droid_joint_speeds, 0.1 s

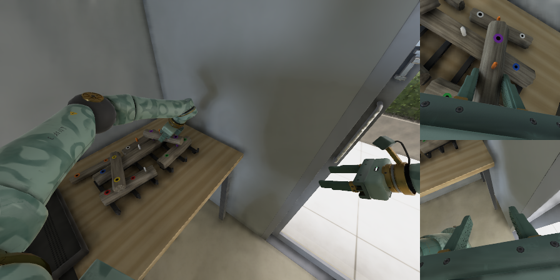R joints 105 64 -114 107 -77 38 -43, 522 -217 193, 34 61 -71, 87 -49 0, 66. L joints 95 32 -113 61 -146 107 92, 590 414 117, -2 61 -79, 100 2 0, 39. Torso joints 333. Base. Head 20 41. Camera 148 28 577, 71 25 -66, 34 -94 0

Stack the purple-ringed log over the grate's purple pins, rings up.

[0.00, 0.00, 0.00, -0.01, 0.00, 0.00, 0.00, 0.40, -0.07, -0.06, 0.02, -0.10, 0.01, -0.05, 0.01, 0.73, 0.000, 0.000, 0.000, 0.00, 0.00, 0.00]
